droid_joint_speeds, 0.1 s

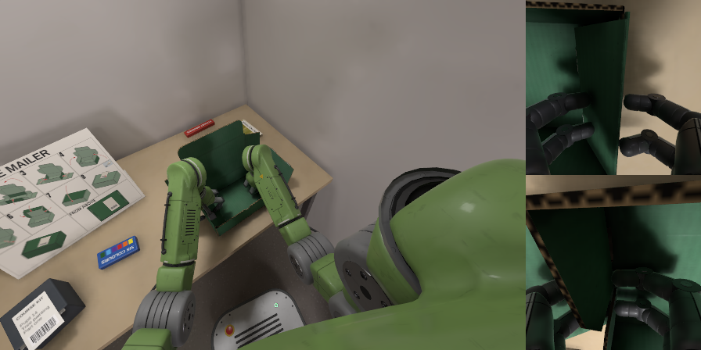R joints -3 -15 54 68 135 114 41, 530 -209 6, 24 -12 -96, -20 97 -17, 0, tips 18 -10 127, 18 6 125, -18 8 127, -18 -8 126. L joints -25 -6 49 72 120 143 72, 476 24 46, 10 1 -100, -25 97 -1, 31, tips 18 17 129, 18 -30 131, -18 -28 131, -18 14 110. Torso joints 677. Base. Camera 92 -28 715, 54 -24 -81, -41 -91 0

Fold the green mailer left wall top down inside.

[0.00, -0.01, 0.01, 0.01, 0.00, 0.01, 0.00, 1.00, 0.000, 0.000, 0.000, 0.000, 0.000, 0.000, 0.000, 0.000, 0.000, 0.000, 0.000, 0.000, -0.16, -0.31, -0.14, 0.54, 0.03, -0.49, 0.40, 0.78, 0.000, 0.000, 0.000, 0.000, 0.000, 0.000, 0.000, 0.000, 0.000, 0.000, 0.000, 0.000, 0.000, 0.000, 0.000, 0.00]
